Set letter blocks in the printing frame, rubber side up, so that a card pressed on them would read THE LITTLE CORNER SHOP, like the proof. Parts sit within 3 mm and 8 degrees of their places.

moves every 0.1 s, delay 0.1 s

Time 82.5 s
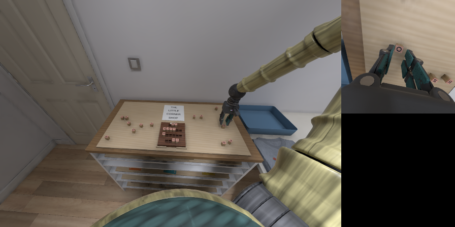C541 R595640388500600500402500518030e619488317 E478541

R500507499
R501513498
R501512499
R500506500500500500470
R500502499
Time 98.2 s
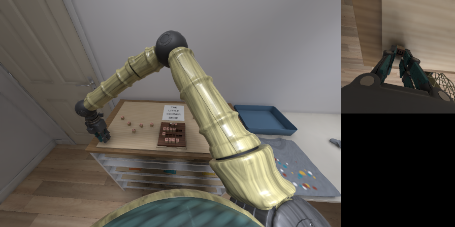C541 R400645354500600500597500477019e504526360 E478541

R504473500500505500500e512486498
R511466500500514500500e516476494
R518467501500524500500e519470491
R527479502500535500500e521468489
R534492502500543499500e518468486
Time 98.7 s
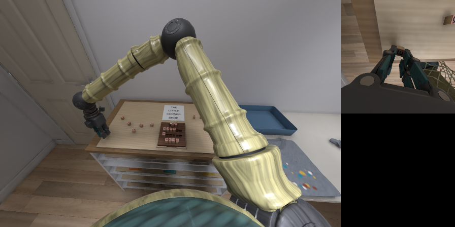C541 R405632354500600500591500458019e511517358 E478541

R537500502500547499500e516469485
R537500503500548499500
R537499503500548499500
R537499502500548499500
R536500502500548499500e508471477
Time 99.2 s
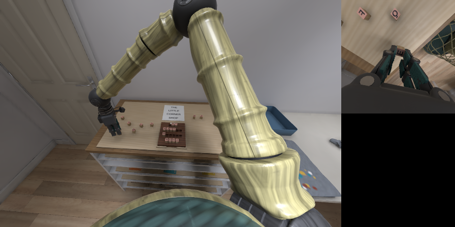C541 R424631356500600500528500404019e519499349 E478541

R536500503500548499500e507473477
R537499503500548500500e505473474
R537499502500548500500e502474472
R536499502500548499500e499476472
R536500503500549499500
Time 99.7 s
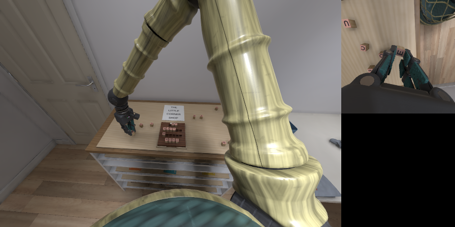C541 R444630358499600500442500418019e523484335 E478541

R536500503500548499500
R537500503499548499500
R537499502499548499500
R538500502500548499500
R537500502500547499500e494488479
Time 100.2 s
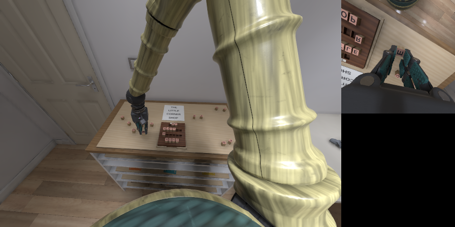C541 R464630359499600500400499496019e521474321 E478541

R536499503500547499500e495491482
R536500503500548499500e493492483
R537500503500548499500
R537500502500548499500
R535500502500546499500
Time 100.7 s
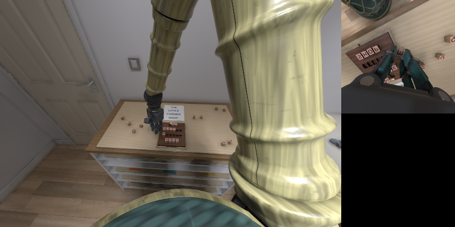C541 R484631361499600500434500575019e518469312 E478541

R532502503500542499500
R527505502500535499500
R519509501500525499500
R512512500500515499500
R505509500500507500500
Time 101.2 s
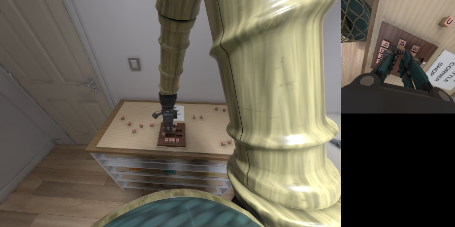C541 R500633362500600500499500600019e514469309 E478541

hold
R500500500
hold
R500502500
R500509499
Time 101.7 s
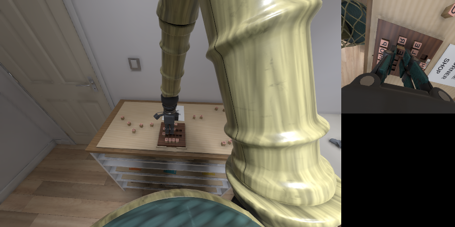C541 R501635363500600500505500600019e513470311 E478541

R500516499500501500500
R499516500
R499511500
hold
hold
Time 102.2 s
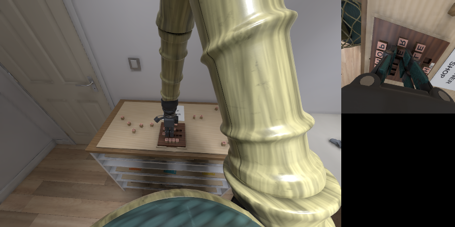C541 R501641362500600500506500600019e512474316 E478541

hold
R500500500
hold
R500503500
R500505500500500499511
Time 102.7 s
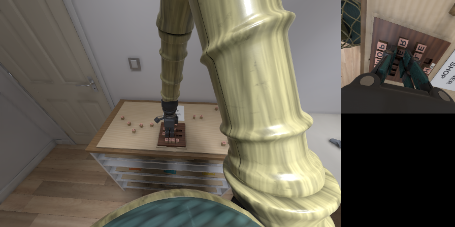C541 R501642362500600500506500600019e512474316 E478541

R500504500
R499502500500500500500
R500500499
R500497500e505498500
R498486501500498500500
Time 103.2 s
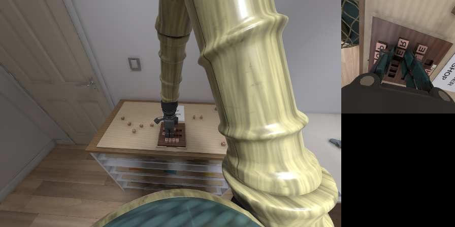C541 R501643362500600500506500600030e511475318 E478541

R494476502500494500500
R485477506500486500500
R475485511500477500500
R462494518500466500500
R454499522500457500500
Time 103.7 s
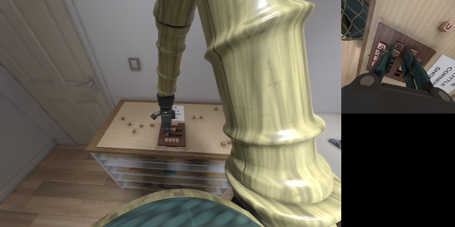C541 R495634365500600500486500599030e513471312 E478541

R449500523500452501500e503514524
R448500523500451501500e506516528
R450500523500452501500e505518529
R450500523500453501500e504521531
R448500523500453501500e504524533
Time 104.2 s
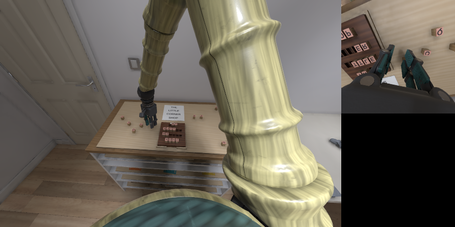C541 R469634377501600500416501554030e513478324 E478541

R449500523500453501500
R449501524500452501500
R450501523500453501500
R449500523500452502500
R449500523500452502500
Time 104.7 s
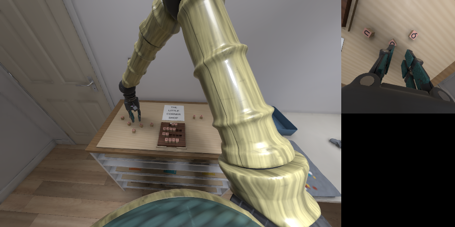C541 R441634389501600499405501468030e513493341 E478541

R450501523501452501500e492542530
R450502523501453501500
R455504520500458501500
R462507516500465501500
R473514511501475501500
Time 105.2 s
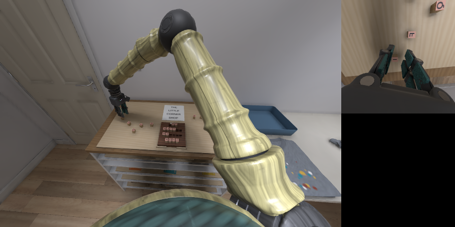C541 R415634401501600499462500407030e507516356 E478541

R483518506501485501500
R492513502500493501500
hold
hold
hold
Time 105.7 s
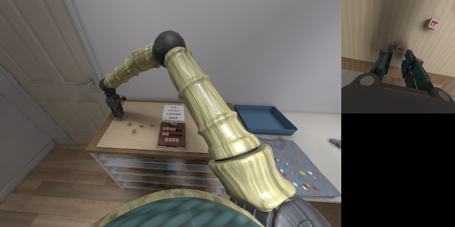C541 R406640405500600500488500401030e502526359 E478541

hold
hold
R501506499
R501512499500499500500
R501512500
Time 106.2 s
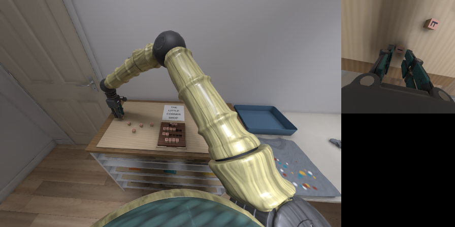C541 R407642405500600500488500401030e502526359 E478541

R500507500500500500470
R500502500
R500500499
hold
R500498500
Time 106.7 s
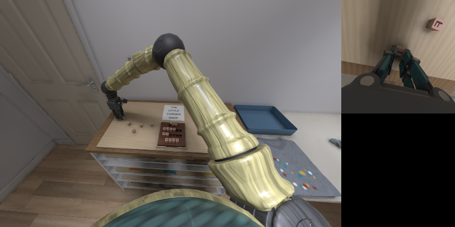C541 R407645405500600500488500401019e501528360 E478541

R502486499500502500500
R506473498500505500500e511482496
R517465495500513500500e519471493
R529468490500523500500e523462488
R544480487500535500500e526456484
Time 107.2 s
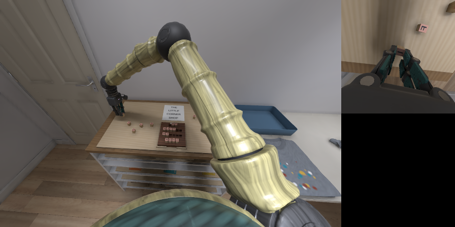C541 R412634403500600500474500403019e506520358 E478541

R555492483500543499500e525456480
R561499482499548499500
R561500482499548499500
R561500482499549499500
R559499481499548499500
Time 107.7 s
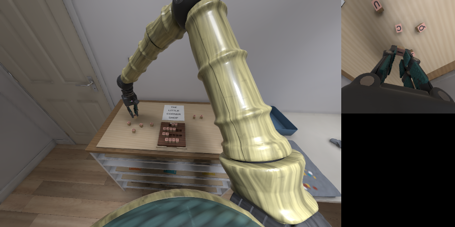C541 R441630395499600500412499452019e518497347 E478541

R560499481499548499500
R560500482500548499500e506471471
R560500483500548499500
R560500482499548499500
R559500482499548499500
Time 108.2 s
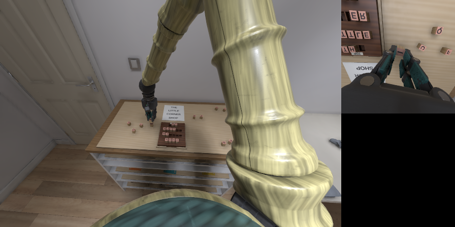C541 R474630385499600501408499539019e523480331 E478541

R560500482499548499500
R560500482499548499500
R558500483499546499500e503488481
R552502484500542498500e502491486
R544505487500536498500e500495492
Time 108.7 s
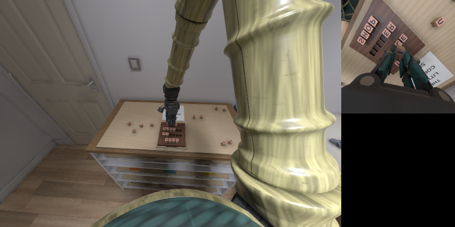C541 R506630376499600500472500596019e526470319 E478541

R530509491499524499500e497501501
R519513494499515499500e497505506
R509510497500507499500e497504506
Re498502502
R500499500
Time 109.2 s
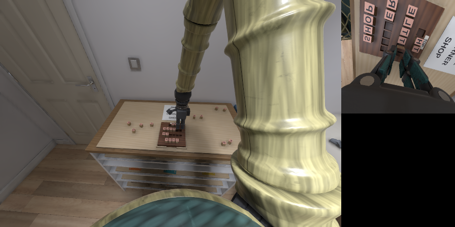C541 R518635372500600500505500600019e527471318 E478541

R500499500500500500500
R500501500
R499508500
R499515499
R499515500
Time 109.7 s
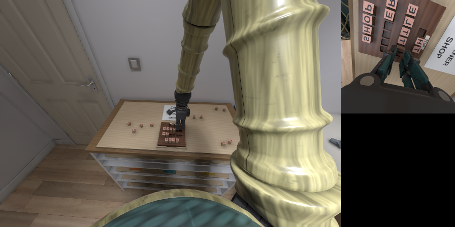C541 R518637373500600500505500600019e526471320 E478541

R500511500
hold
R500501499
hold
hold
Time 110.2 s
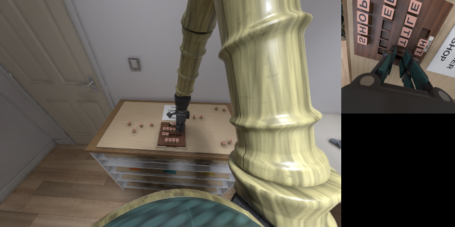C541 R518641372500600500505500600019e526474324 E478541

R500504500
R500506500500501500511
R500505500
R499501500500500500500
hold
